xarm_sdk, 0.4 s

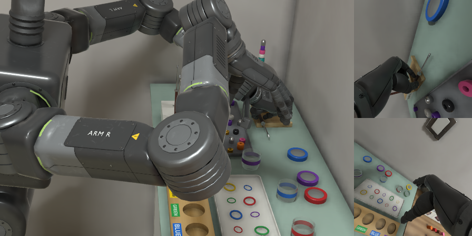R 471 -99 1054, 0 0 -100, 100 0 0, 96, tips 15 -12 123, 21 106 124, 4 106 125, -13 107 122, -28 104 102. L 614 376 787, -2 64 -77, -100 -2 1, 3, tips 15 -34 125, 16 -60 126, 6 -43 74, -10 -40 66, -21 -39 59. Base. Camera 235 -1071 1584, 8 87 -48, 100 -7 4
right.set_servo_cartesian([471.3, -98.5, 1054.3, -179.9, 0.1, 89.9])
right.set_gripper_position(850)
right.move_thumb(14.9, -12.0, 123.1)
right.move_index(21.1, 105.6, 124.2)
right.move_middle(3.9, 106.3, 125.3)
right.move_ring(-12.6, 106.7, 121.6)
right.move_little(-28.2, 104.3, 102.2)
left.set_servo_cartesian([614.4, 376.3, 786.8, 179.3, 39.8, -89.3])
left.set_gripper_position(28)
left.move_thumb(15.2, -33.6, 124.8)
left.move_index(15.6, -60.1, 125.8)
left.move_middle(6.5, -43.4, 74.2)
left.move_ring(-9.8, -40.1, 65.8)
left.move_little(-21.5, -39.2, 59.4)
base.move(0.0, 0.0, 0.0)

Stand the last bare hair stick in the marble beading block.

right.set_servo_cartesian([471.0, -98.6, 1054.5, -179.9, 0.1, 89.9])
left.set_servo_cartesian([614.2, 375.9, 783.1, 179.4, 39.7, -89.2])
left.set_gripper_position(5)
left.move_thumb(15.3, -41.2, 124.8)
left.move_index(16.7, -52.6, 125.9)
left.move_middle(6.4, -43.6, 73.9)
left.move_ring(-9.9, -40.2, 65.5)
left.move_little(-21.3, -39.2, 59.5)
base.move(-0.1, 0.0, 0.0)
